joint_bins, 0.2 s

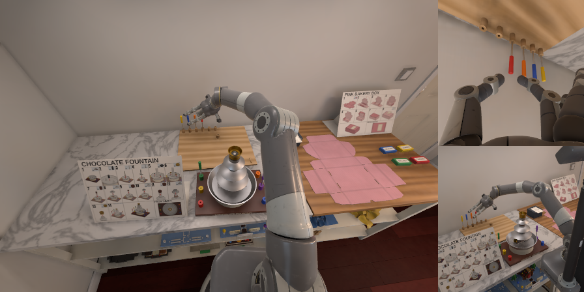R joints 1 55 31 60 -22 33 -116, 896 290 187, 54 41 -73, -59 81 1, 26, tips 0 -26 176, 30 125 157, 0 23 178, -30 122 159. Torso joints 770. Base. Camera 21 160 782, 70 3 -71, 4 -100 0

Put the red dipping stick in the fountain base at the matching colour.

127 130 128 126 128 128 128 43 128 128 128 128 128 128 128 128 128 128 128 128 128 128 128 128
